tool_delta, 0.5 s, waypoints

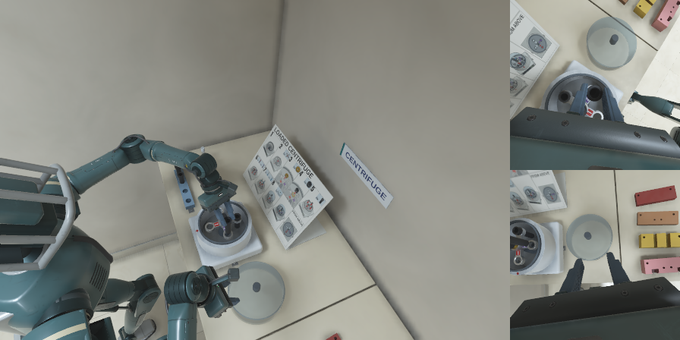R -40 800 275, 43 87 26, 52 0 -86, 43. L -64 834 524, 33 88 -34, -72 0 -70, 27. Base. Camera 1050, 2 75 67, 100 -3 0

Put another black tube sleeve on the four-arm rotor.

R500500500 L497501507500500500473 B500500500
